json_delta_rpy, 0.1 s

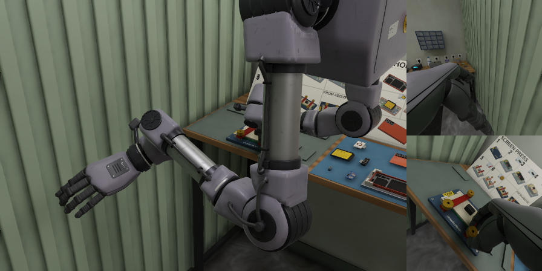R 362 -335 913, 0 0 -100, 28 -96 0, 22, tips 13 27 125, 22 66 125, 5 64 125, -12 43 55, -28 40 51. L 414 364 1063, 59 17 -78, -6 -96 -26, 96, tips 15 12 123, 26 -105 124, 5 -106 125, -16 -106 122, -40 -102 103. Base. Camera -290 846 1630, 54 -70 -47, -79 -61 -1

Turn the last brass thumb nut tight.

{"right": {"rotation": {"roll": 0.0, "pitch": 0.0, "yaw": 0.3}, "grip": 0.30, "thumb": {"thumb_x": 0.6, "thumb_y": -3.8, "thumb_z": -0.4}, "index": {"index_x": 0.5, "index_y": 3.3, "index_z": 0.0}, "middle": {"middle_x": 0.0, "middle_y": 3.8, "middle_z": -0.4}, "ring": {"ring_x": -0.1, "ring_y": -1.0, "ring_z": 1.5}, "little": {"little_x": -0.1, "little_y": -0.5, "little_z": 1.5}}}
